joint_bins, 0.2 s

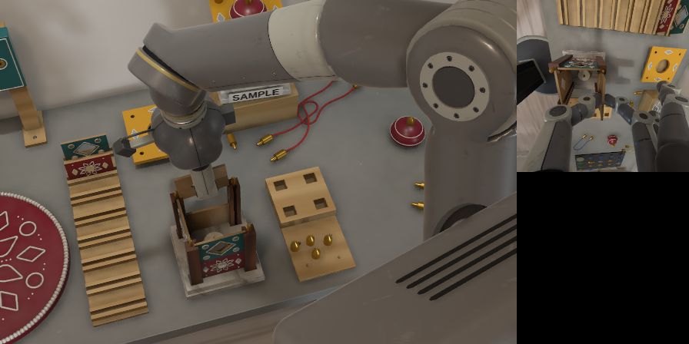R joints 28 16 49 117 -42 62 30, 516 88 1013, 9 -11 -99, 97 -20 11, 0, tips 0 -12 175, 30 99 175, 0 9 177, -30 99 175. Torso joints 740. Base. Camera -81 334 1931, 50 -29 -82, -49 -87 1

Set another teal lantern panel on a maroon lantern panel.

136 128 129 135 138 112 126 0 128 128 128 128 128 128 128 128 128 128 128 128 128 128 128 128
